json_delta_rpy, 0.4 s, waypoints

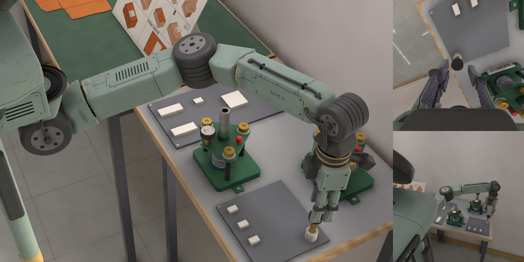R 649 -438 109, 0 0 -100, 44 90 0, 41. Base. Camera 64 -927 1005, 37 62 -69, 86 -50 1

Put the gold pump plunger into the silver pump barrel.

{"arm": {"position": {"x": -2.9, "y": -0.8, "z": -25.5}, "rotation": {"roll": -0.1, "pitch": -0.1, "yaw": -0.1}}}
